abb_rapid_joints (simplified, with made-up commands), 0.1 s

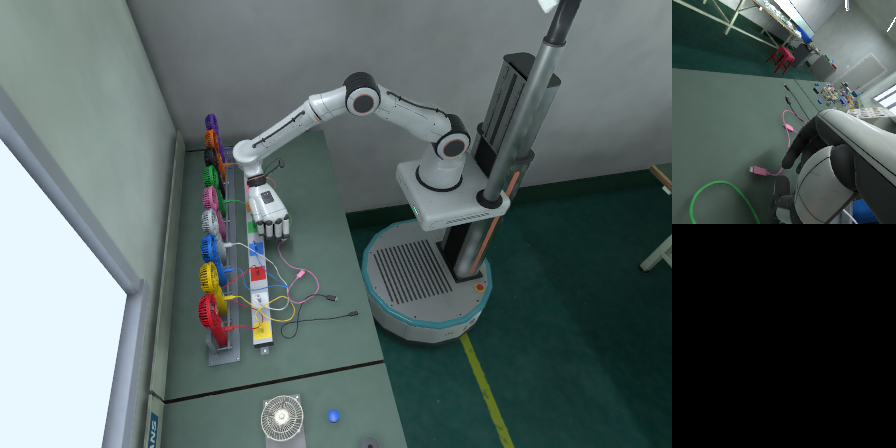R joints 8 52 72 -109 -92 70, 682 69 35, 9 16 -98, -33 94 12, 3, tips 25 49 154, 25 85 156, 9 62 104, -14 57 93, -30 55 84. Torso joints 479. Base. Camera 688 956 1137, -15 -62 -77, -97 25 -1
MoveAbsJ [7.8,52.2,71.6,-109.4,-92.4,70.1], v10, fine, tool0;
g_MoveTo 3.1;
Set_thumb [24.6,48.8,154.0];
Set_index [25.3,84.7,156.2];
Set_middle [8.8,61.7,103.6];
Set_ring [-13.6,56.8,92.6];
Set_little [-30.2,55.2,83.8];
Set_torso [479.4];
Set_base [0.0,0.0,0.0];

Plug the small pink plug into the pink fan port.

MoveAbsJ [5.6,55.1,65.7,-112.0,-99.1,74.8], v300, fine, tool0;
g_MoveTo 5.6;
Set_thumb [24.2,47.2,155.0];
Set_index [24.8,86.3,156.9];
Set_middle [8.7,61.9,105.1];
Set_ring [-13.7,56.6,94.0];
Set_little [-30.1,55.3,84.8];
Set_base [0.0,0.2,0.0];
